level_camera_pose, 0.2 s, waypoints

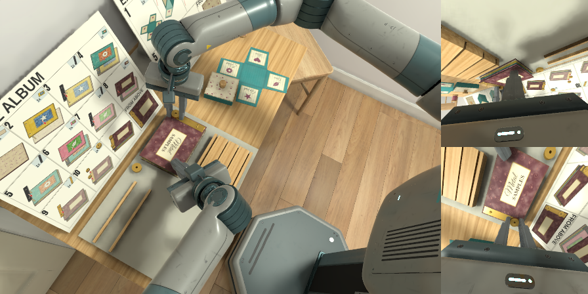R -37 682 417, 0 100 0, -98 0 21, 24. L -24 683 262, -40 70 59, -82 0 -57, 0. Base. Camera 732, 12 90 42, 99 -13 0
R491670354500600500402500521024 L494671315460570559418500443000 B500500500

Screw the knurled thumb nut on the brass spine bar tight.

R491670354500600500430500571000 L494672315460571558418500443000
